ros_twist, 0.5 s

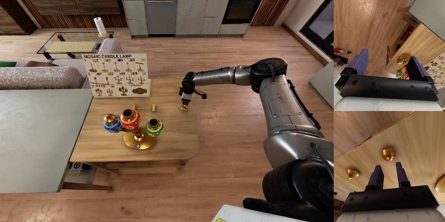R 504 -472 96, 0 0 -100, -56 83 0, 33. L 420 310 445, 0 0 -100, 93 -36 0, 94. Base. Camera 212 -46 752, 40 -36 -84, -66 -75 0

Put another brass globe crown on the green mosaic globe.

right_twist: {linear: {x: -0.001, y: -0.008, z: -0.006}, angular: {x: 0.00, y: 0.00, z: 0.00}}
right_gripper: {position: 0.033}
left_twist: {linear: {x: 0.000, y: 0.000, z: 0.000}, angular: {x: 0.00, y: 0.00, z: 0.00}}
left_gripper: {position: 0.094}
cmd_vel: {linear: {x: 0.000, y: 0.000}, angular: {z: 0.000}}
